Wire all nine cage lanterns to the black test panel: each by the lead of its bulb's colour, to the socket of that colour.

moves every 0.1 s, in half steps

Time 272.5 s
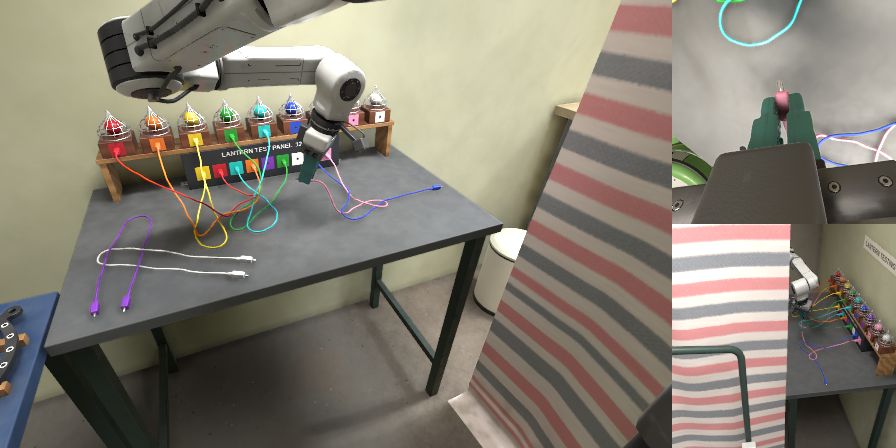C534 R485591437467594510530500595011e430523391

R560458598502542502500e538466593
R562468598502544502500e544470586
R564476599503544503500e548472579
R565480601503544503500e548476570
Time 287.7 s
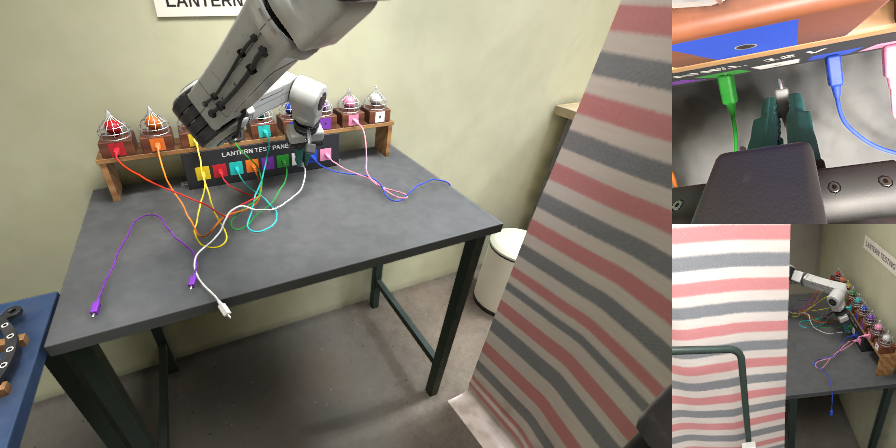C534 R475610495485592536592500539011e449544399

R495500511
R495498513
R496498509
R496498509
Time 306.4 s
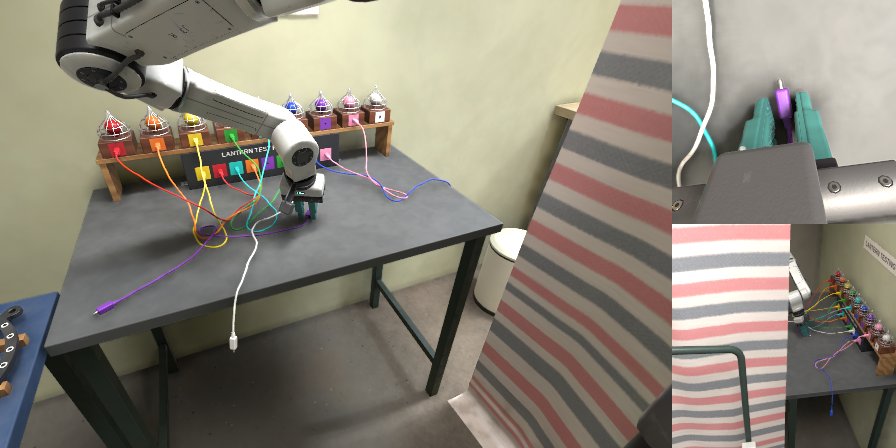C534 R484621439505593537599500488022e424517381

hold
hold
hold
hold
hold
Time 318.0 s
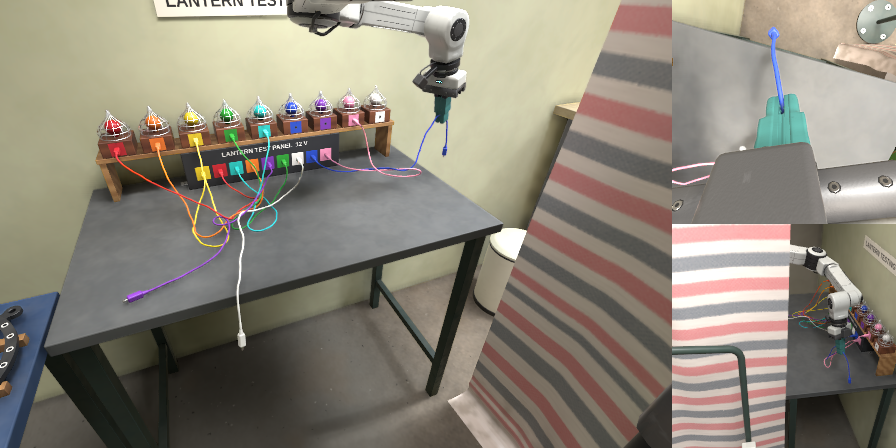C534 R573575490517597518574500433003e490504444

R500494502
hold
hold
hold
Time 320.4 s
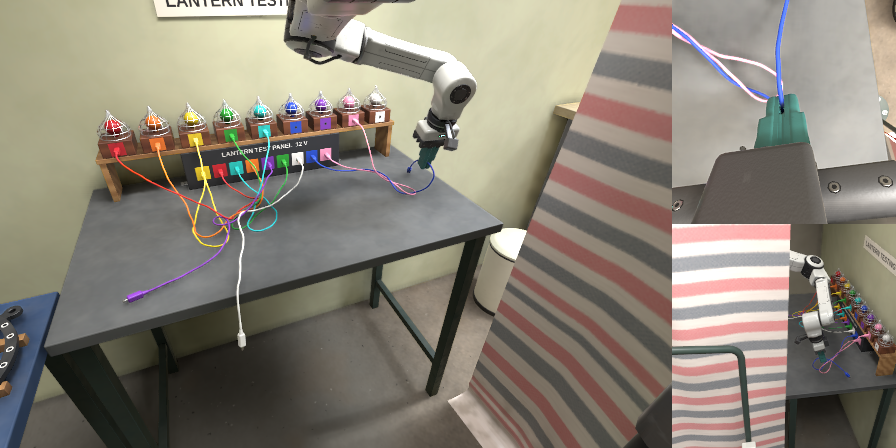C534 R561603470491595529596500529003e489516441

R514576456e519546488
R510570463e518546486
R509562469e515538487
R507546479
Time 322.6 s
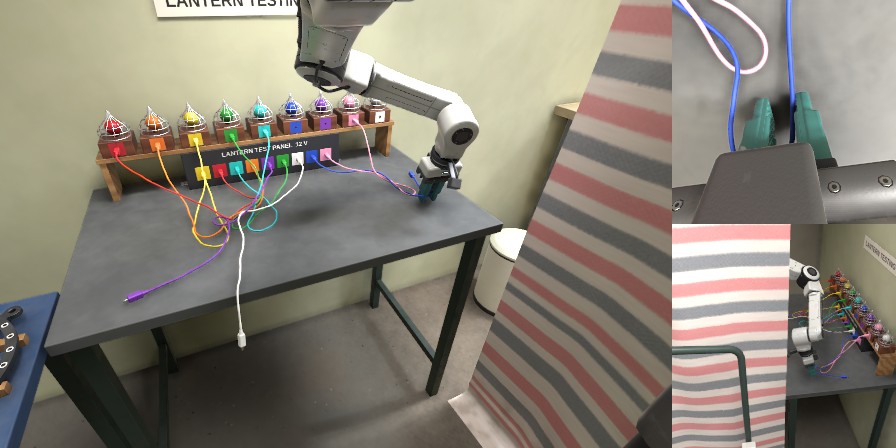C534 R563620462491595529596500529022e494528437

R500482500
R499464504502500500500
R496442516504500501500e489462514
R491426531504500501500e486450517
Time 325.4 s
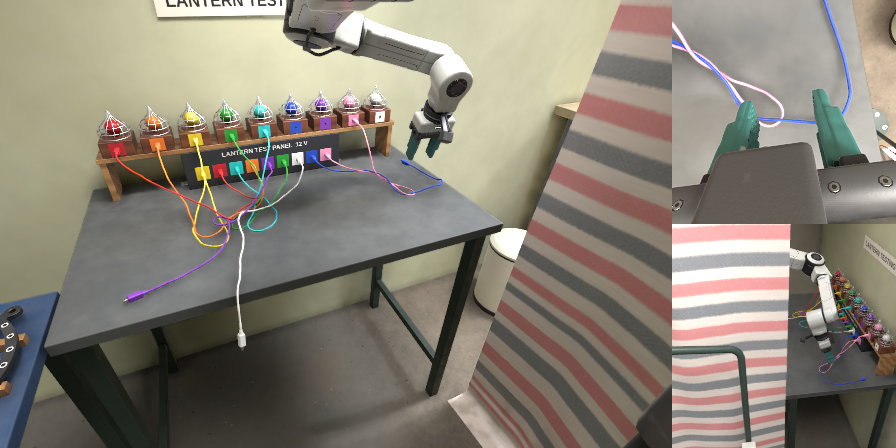C534 R558597479489593535596500529050e489512442

hold
hold
hold
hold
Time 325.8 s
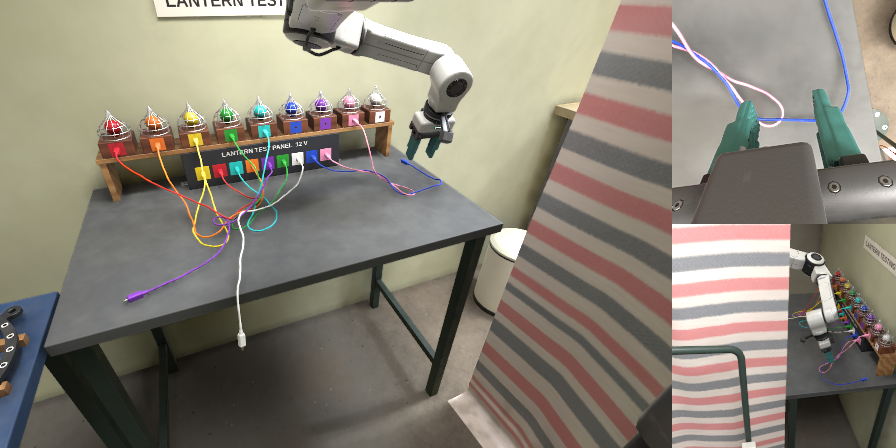C534 R558597479489593535596500529050e489512442

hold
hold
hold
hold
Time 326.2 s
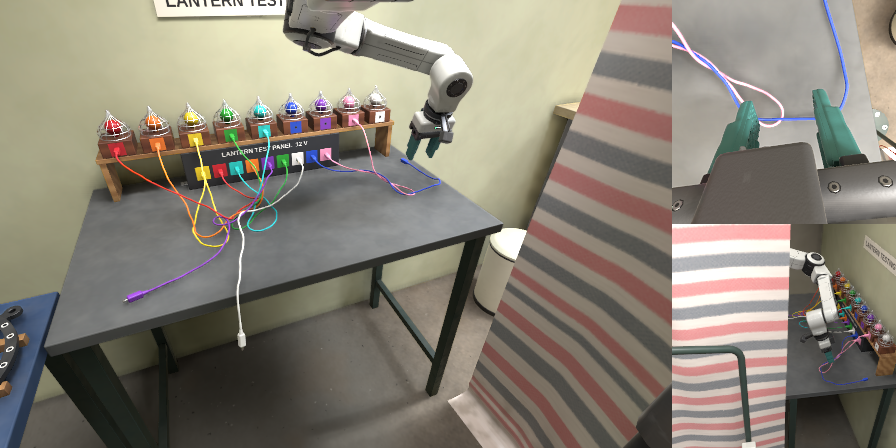C534 R558597479489593535596500529050e489512442

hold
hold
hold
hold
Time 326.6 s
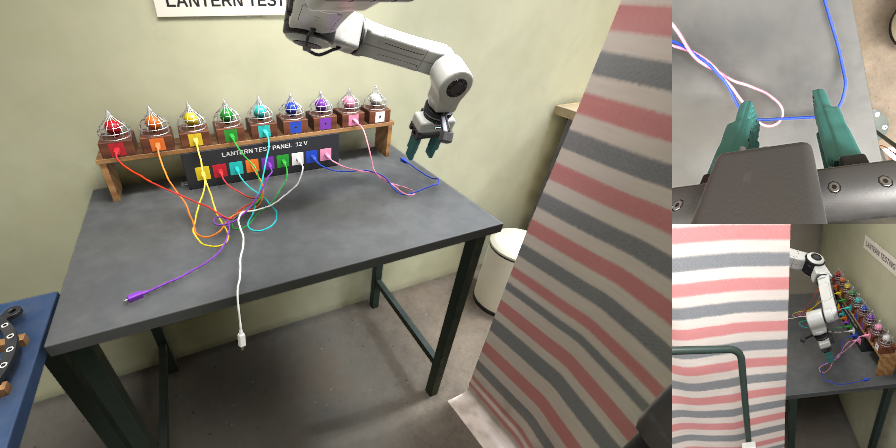C534 R558597479489593535596500529050e489512442

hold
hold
R507486506500498500500
R513474513500494500500
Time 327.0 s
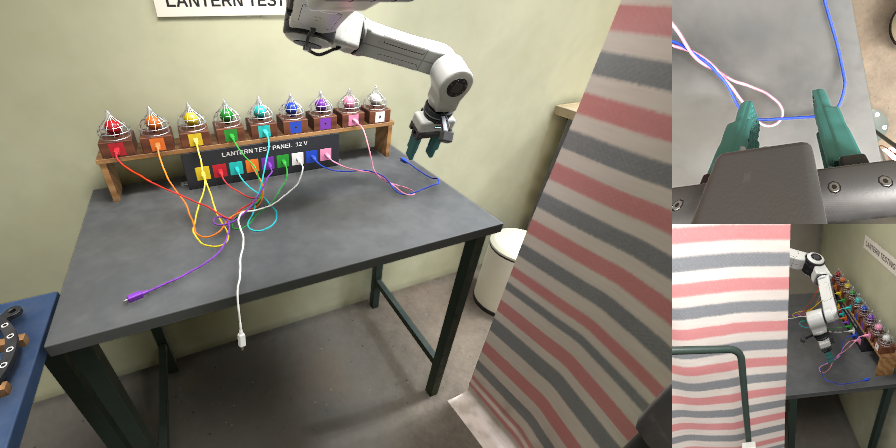C534 R559596480489593535596500529050e489512442

R512472529500488500500
R503478542500486500500
R495490540500490500500
R491500529502494500500
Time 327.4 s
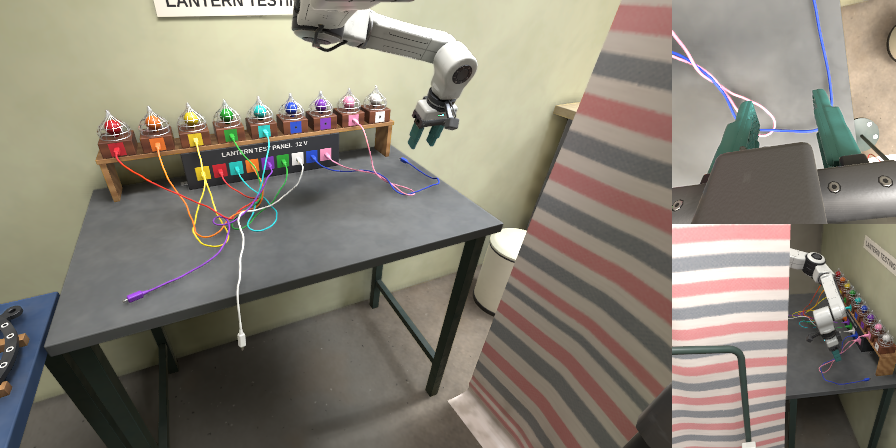C534 R560591487486593534593500537050e493511443

R493502515
R497500503500498500500
hold
hold
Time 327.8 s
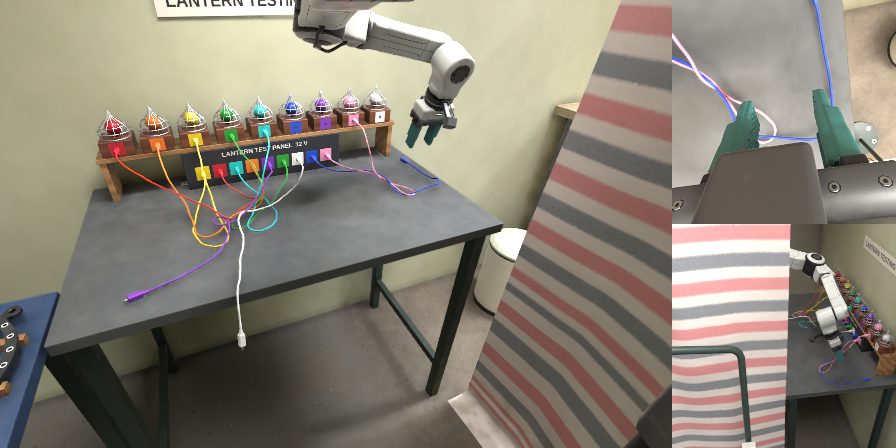C534 R559592489486593534592500539050e493511443

R500502516500502500472
R498504534
R498508555500502500500e522500503
R500512572500504500500e532502503
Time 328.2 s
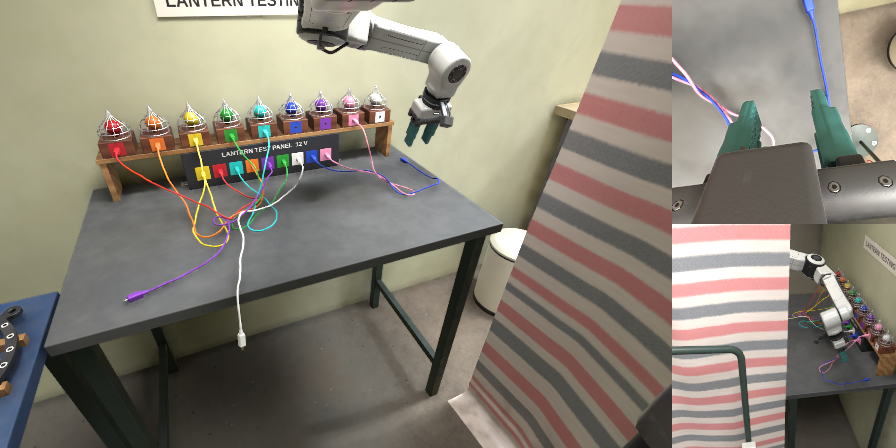C534 R559593496486593534593500538042e496511443

R502518591502508500500e547510502
R500526600500510500500e560520499
R499538594500510500500e571530494
R499552576502508498500e578534491
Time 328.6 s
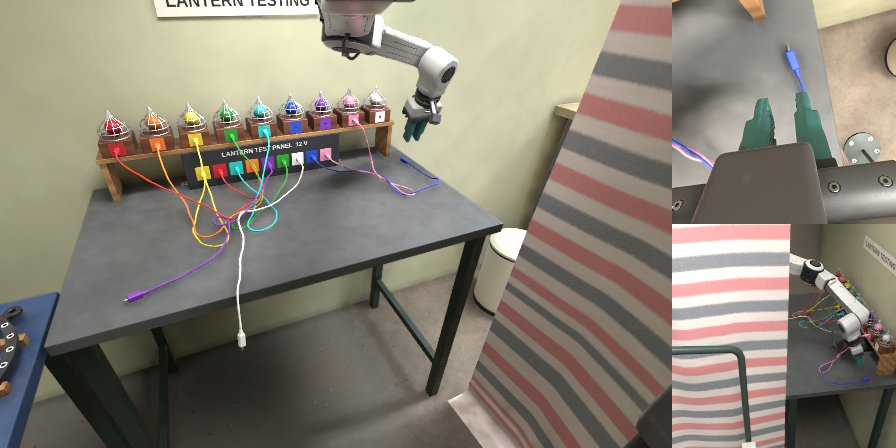C534 R559599516488593534595501532022e508515443

R500556553502506498500
R500552537502504500500
R499542520
R500530510502502500500
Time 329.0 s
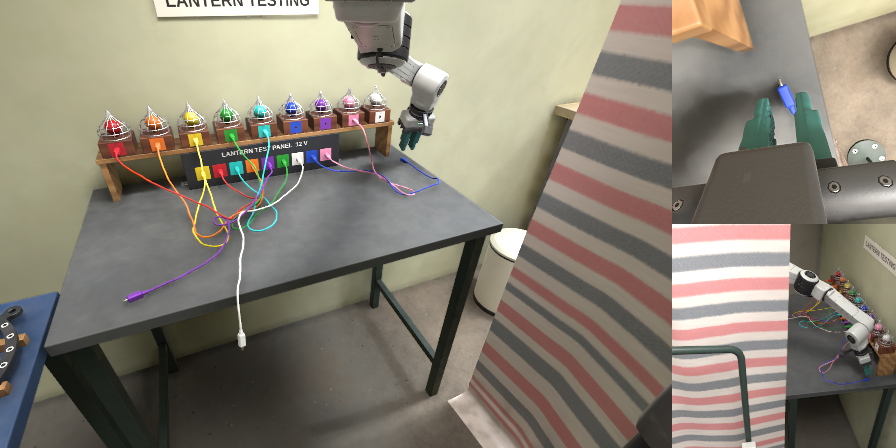C534 R558610524489593535596501529022e525522439

R499516504
R502506502
hold
hold
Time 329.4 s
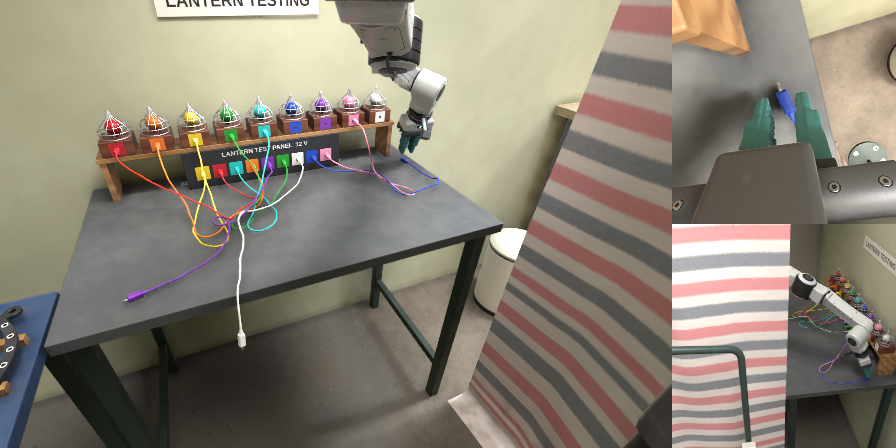C534 R558612525489593536596500529022e528523438

hold
hold
hold
Re490506500
hold
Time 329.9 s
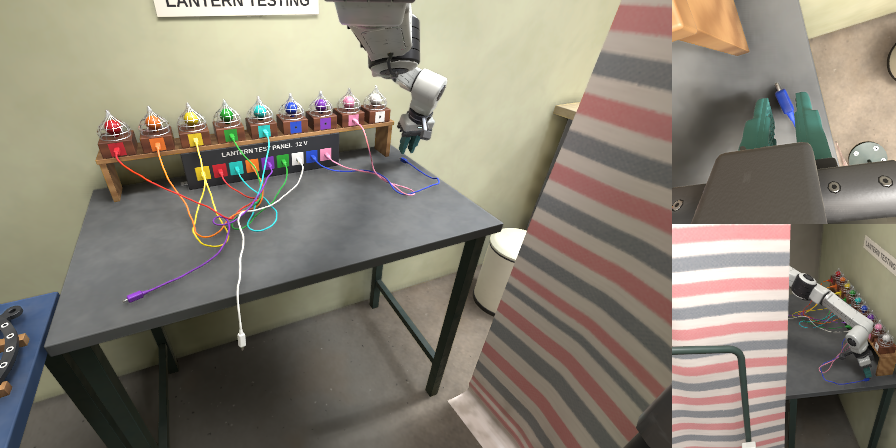C534 R559612525489593536596500529022e528523438

Re490510498
hold
Re491512496
hold
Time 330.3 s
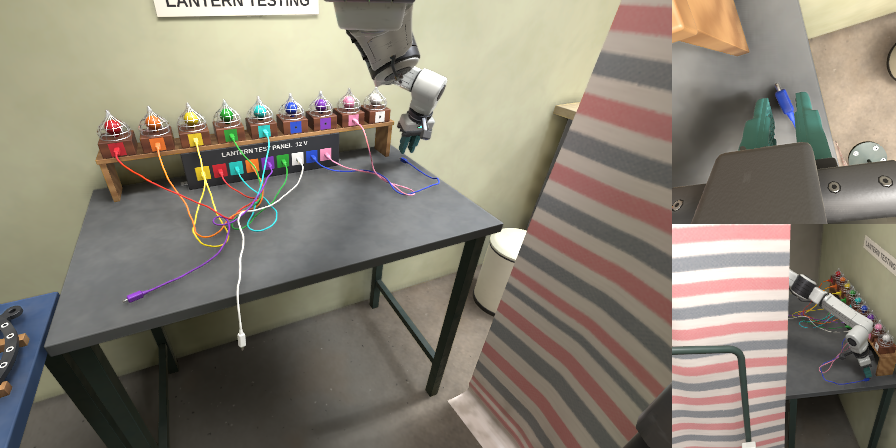C534 R559612525489593536596500529022e526525438

Re493514494
hold
Re494516492
hold
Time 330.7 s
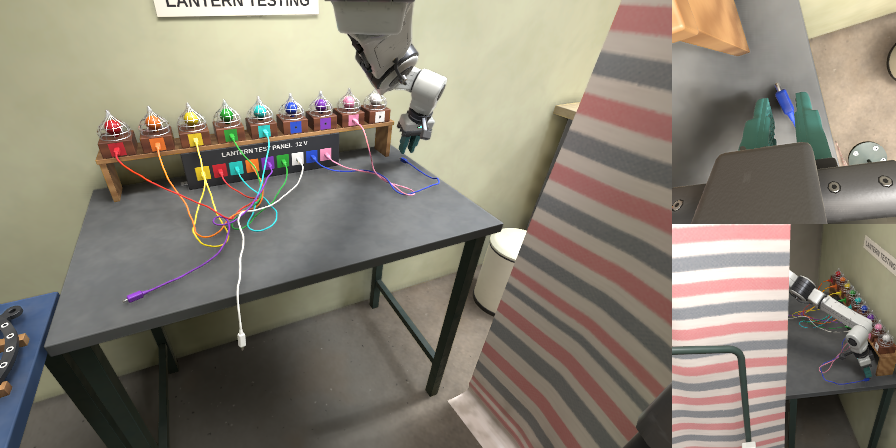C534 R559612525489593536596500529022e525528437

Re496520491
hold
Re501522488
hold
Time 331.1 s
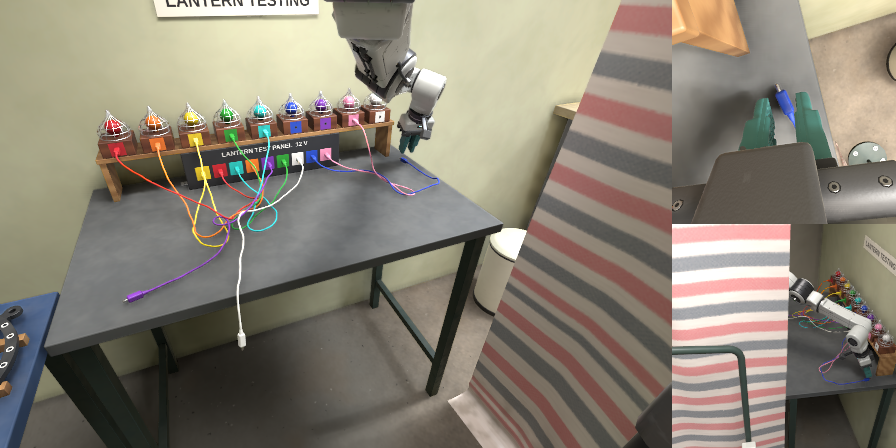C534 R559612525489593536596500529022e524532435

Re505522487
Re507522485
Re509520486
Re509516488
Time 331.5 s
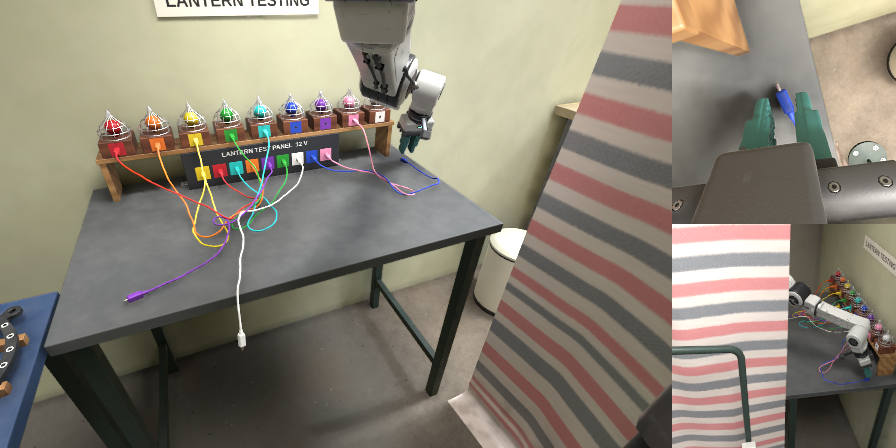C534 R558612525489593536596500529022e526536432

Re511516486
Re513516487
R500498500e515514487
Re518514486
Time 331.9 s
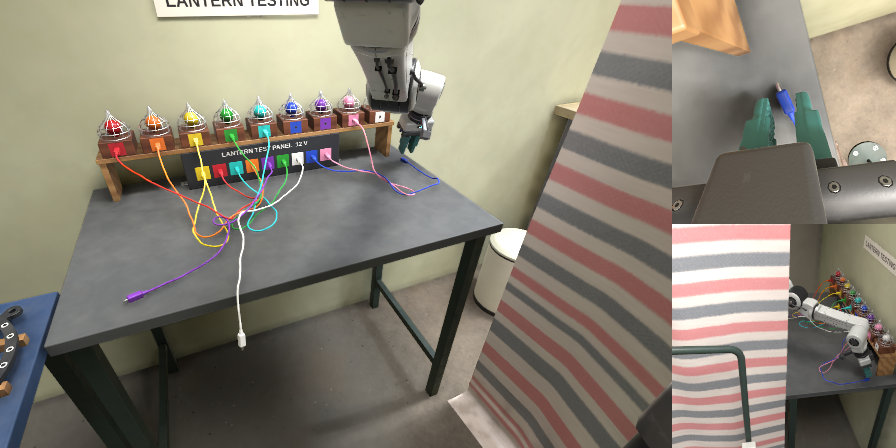C534 R558612525489593536596500529022e528539430

Re520512486
Re520510486
Re522508486
Re524506487
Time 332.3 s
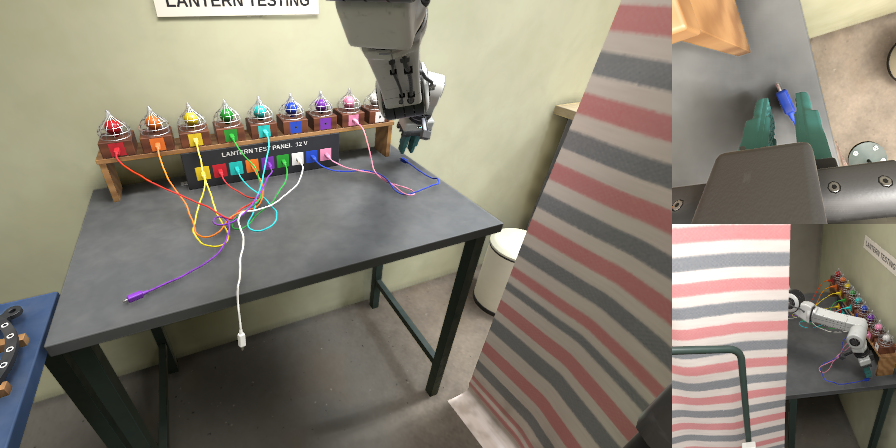C534 R558612525489593536596500529022e533541427

Re523504489
Re523502489
Re525500489
R500500500500498500500e525498491
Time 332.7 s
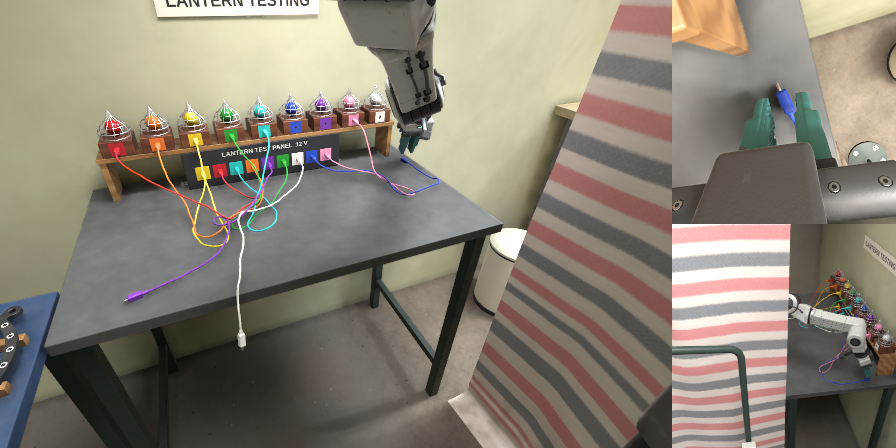C534 R558612525489593536596500529022e538542424

R500508498500492500500e514492501
R500514498500484500500
R500518498500476500500
R494520499500472500500
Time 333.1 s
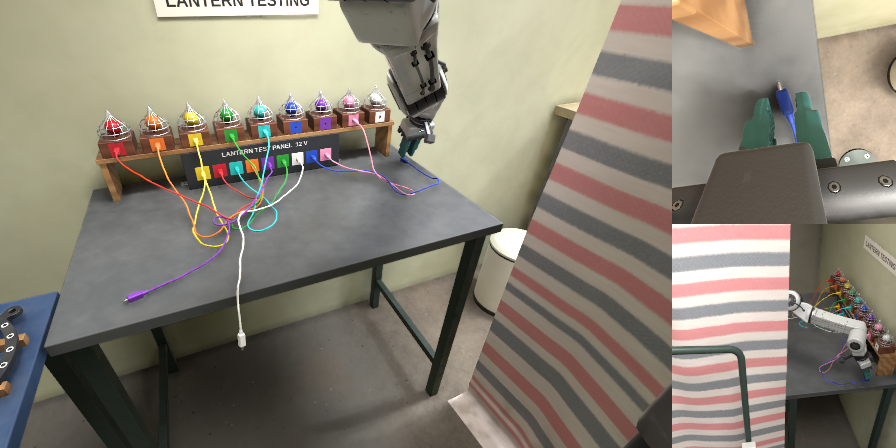C534 R558615525485593534591500541022e539538427

R485514503502478502500e490452533
R485506503502486502500e501464523
R509506496500494500500e509470512
R515504495e511476507
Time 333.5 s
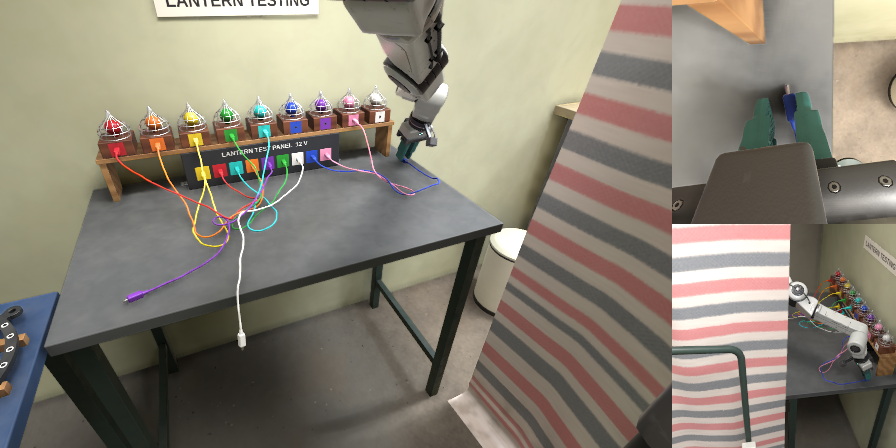C534 R558618525481593533587500550022e538530432

R513500497500500500500e510486502
R503500497500498500500e508494500
R497502495e508496502
R498502498e504498499
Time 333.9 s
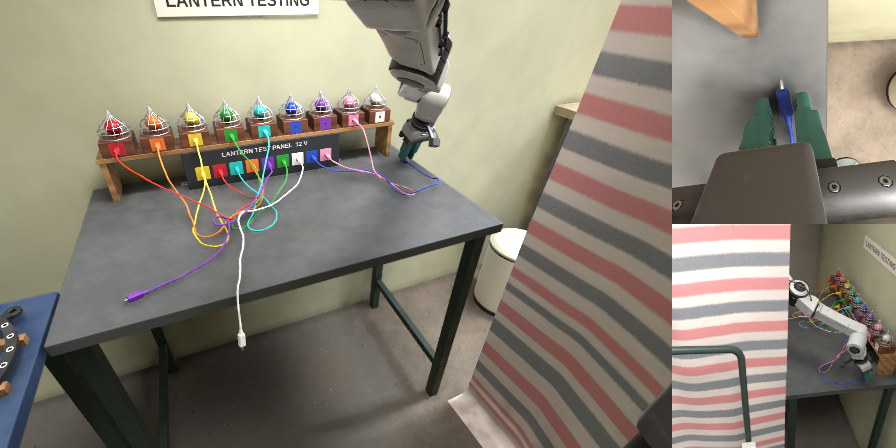C534 R559618524481593533586500550022e540527432

hold
hold
hold
R502502500504498499500e534510479
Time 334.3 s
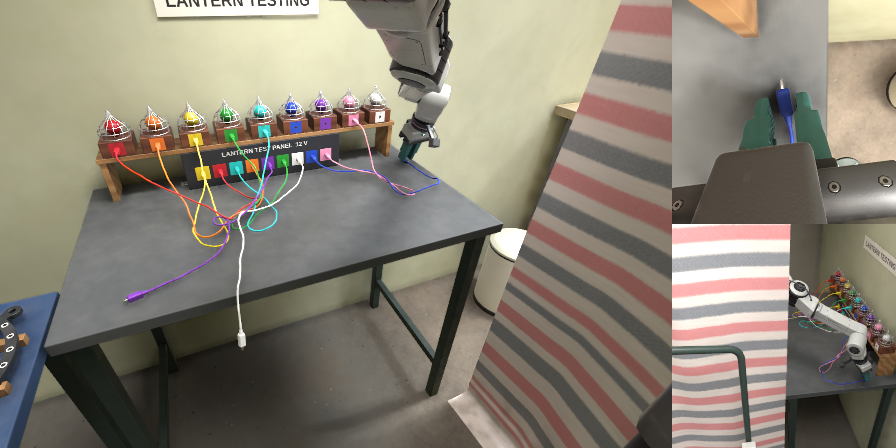C534 R558618524481593533586500550022e540528432

R500504500510496500500e565520459
R500506498514496503500
R498504502516496504500
R498506502512496503500
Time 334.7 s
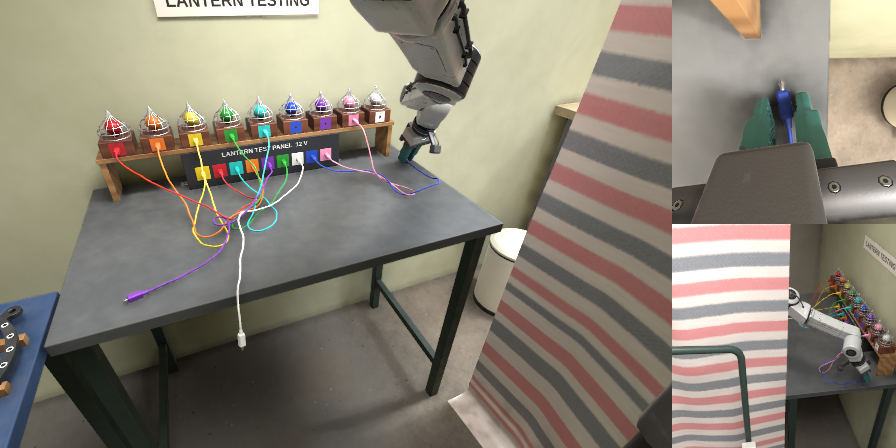C534 R558619524479589541585496553022e551532424

R500506500508498502500
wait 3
R500500500500500500478
hold
hold
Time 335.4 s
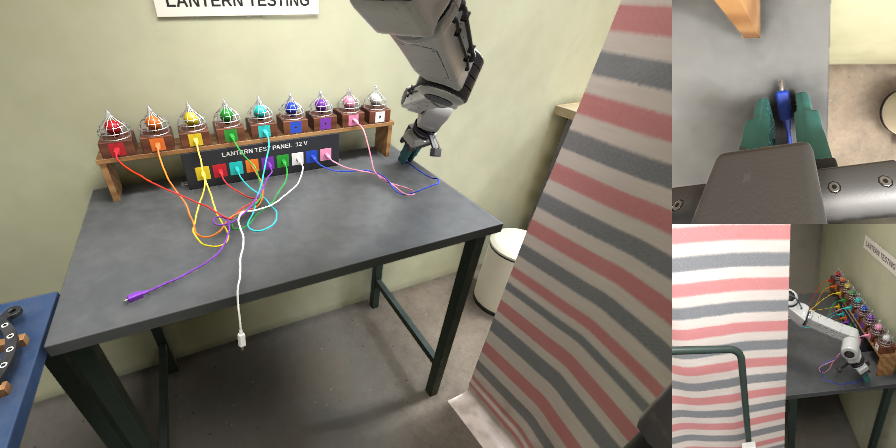C534 R559620524478588543585495553022e552533423

hold
hold
hold
hold
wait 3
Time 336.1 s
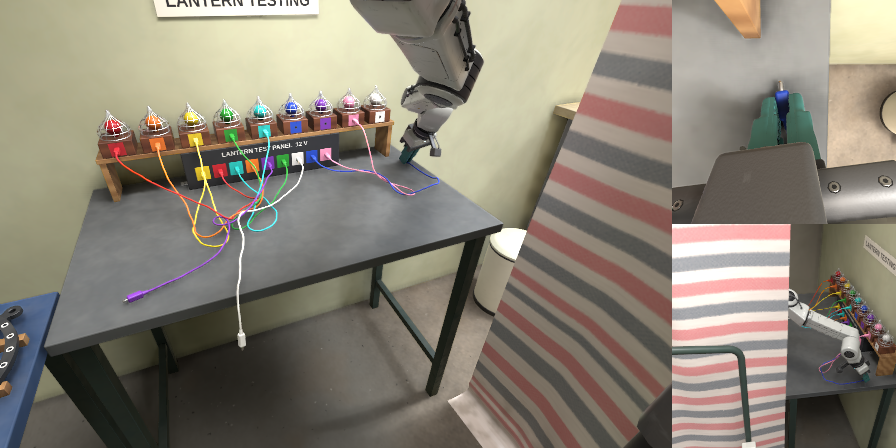C534 R559620524478588543585495553011e552533423

R499484494
R499466487
R499440479
R493422470500502502500
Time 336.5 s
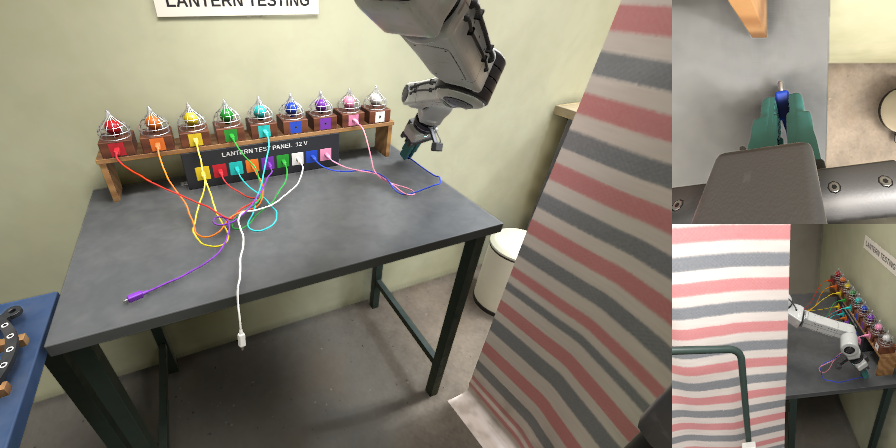C534 R558613522478588543585495553011e562532416

R487408460500504502500
R480402454500504502500
R466404449500504502500
R455410445500504502500
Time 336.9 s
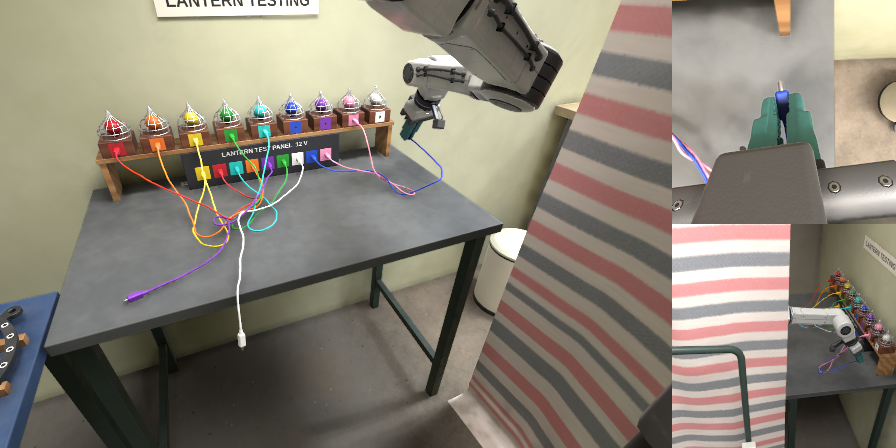C534 R554593513479587544586495550011e576530402

R440426439500504502500
R424444437499504504500e521506462
R409462442497506503500e508512475
R401476447498506502500e496518489
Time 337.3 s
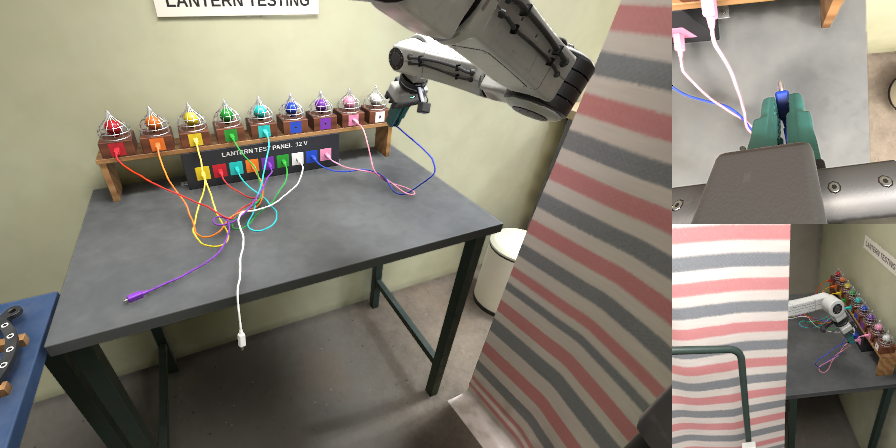C534 R539580500480587544589497546011e581531394

R393484455500506502500e483526502
R389490464499506504500e474528515
R387496474
R388500480498504502500
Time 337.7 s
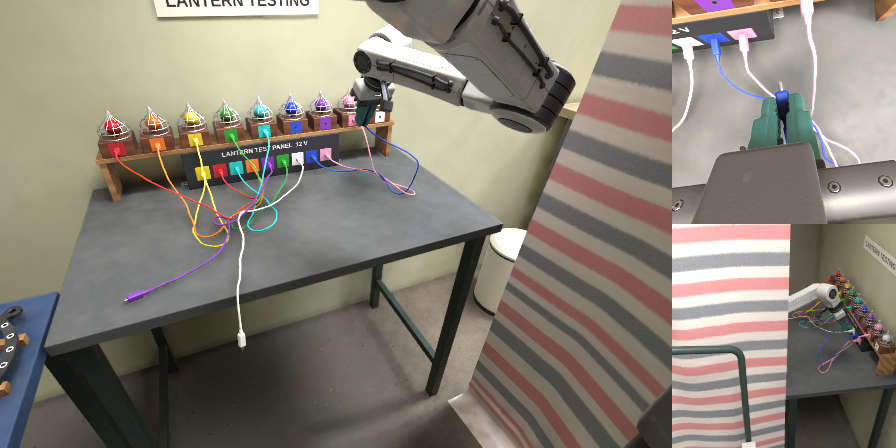C534 R515578492480587545590499543011e576536396

R386504486500506502500
R385508492500504502500e444522549
R391514502500504502500e440516554
R399518510e437514551
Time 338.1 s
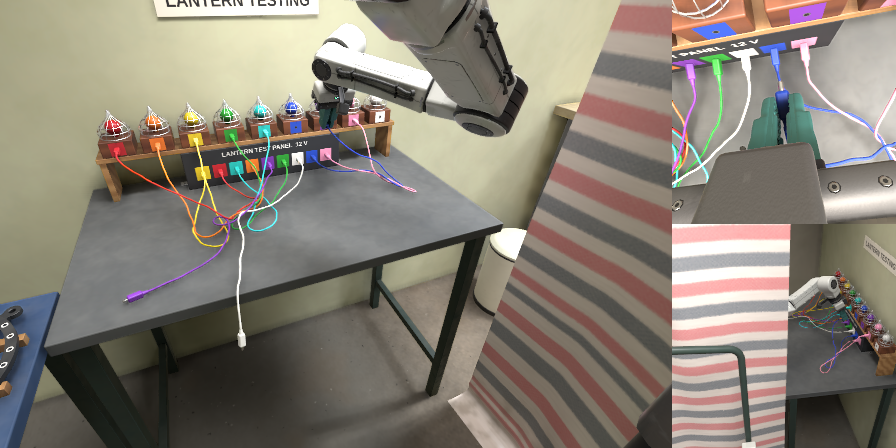C534 R491580490481587545592500539011e564541407

R416520516e441514542
R436520518e451508534
R459518519
R476514517
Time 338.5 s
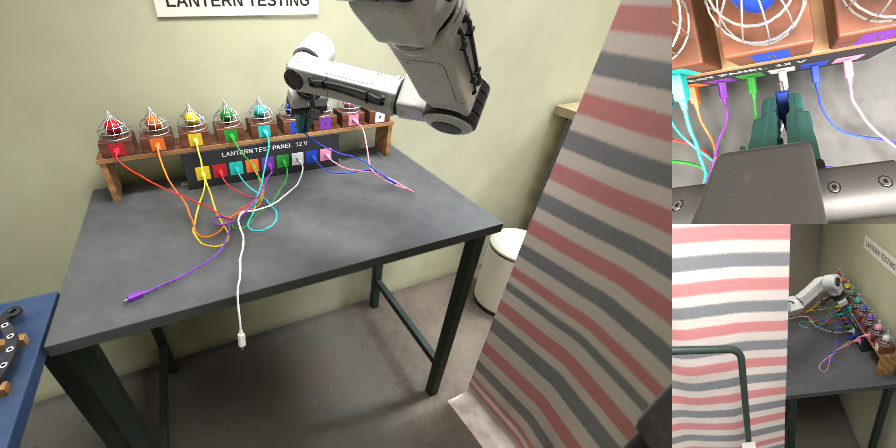C534 R477584494481587545592500539011e554543414

R490508510
hold
hold
hold
R499500506
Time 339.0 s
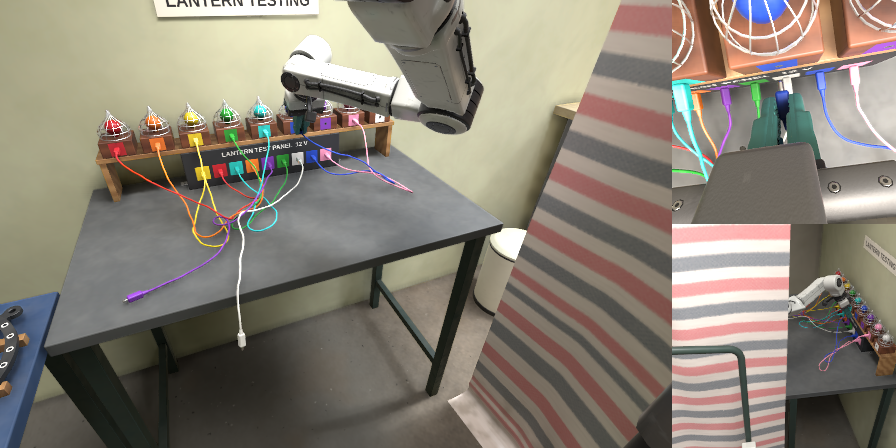C534 R475585495481587545592500539011e552544415

R495498513
R495498513
R495498511
R498498510
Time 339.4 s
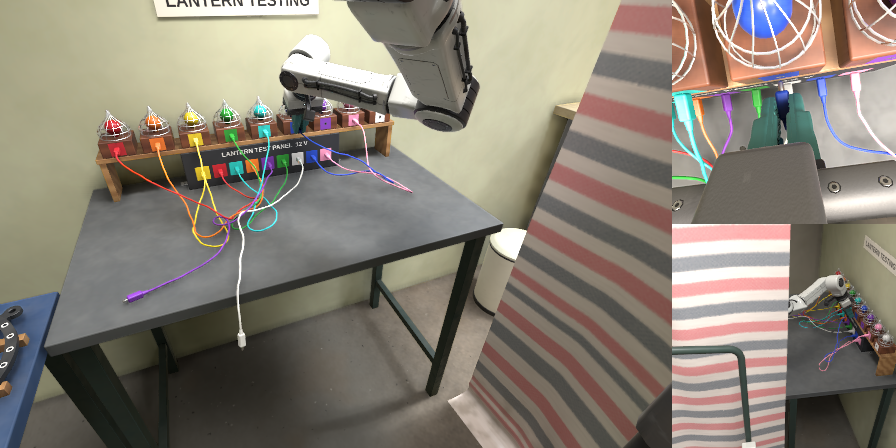C534 R474585498481587545592500539011e551543417

R495500511
R493500513
R493498515
R492498519
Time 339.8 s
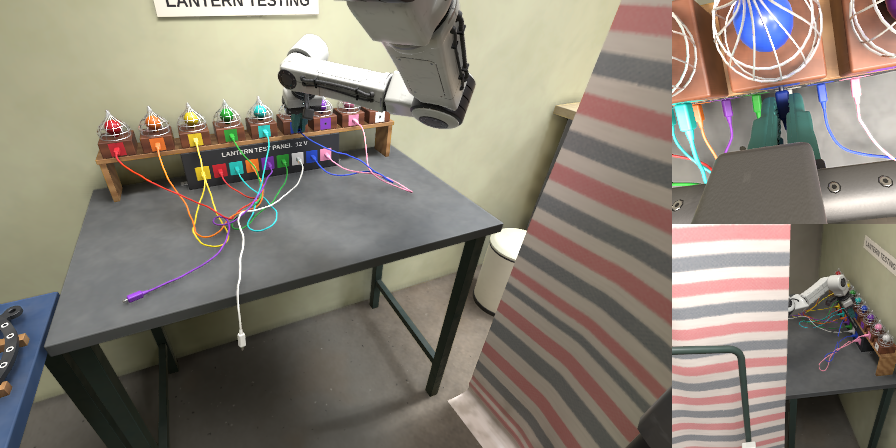C534 R474586500481588544592500539011e549542419

R492498519
R494498517
hold
hold
R496498507
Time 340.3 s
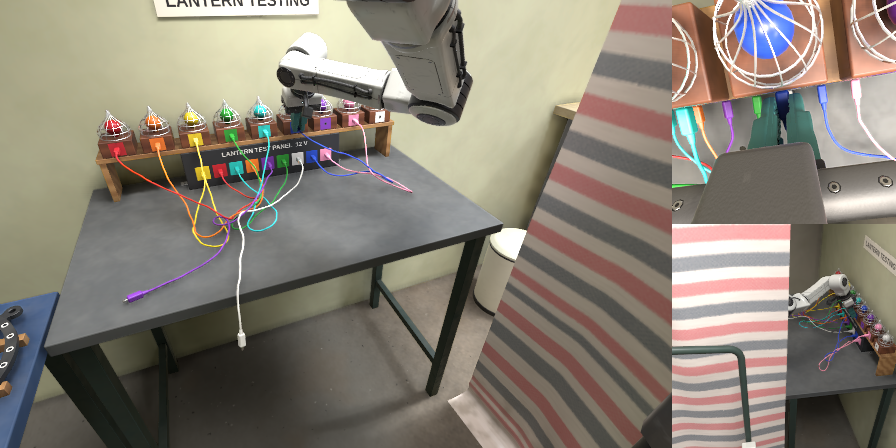C534 R473586500482589543592500539011e548541420

R500498500506500501511
R500498498e508502494
hold
hold
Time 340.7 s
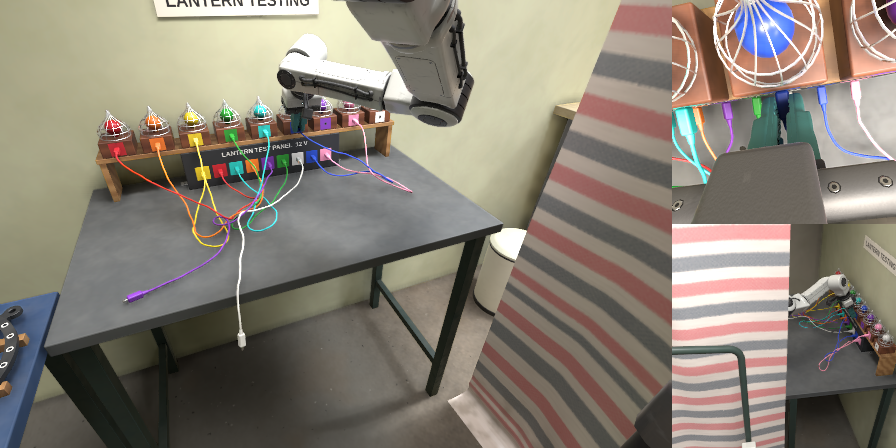C534 R473586500482588544592500539011e549541419

hold
hold
hold
hold
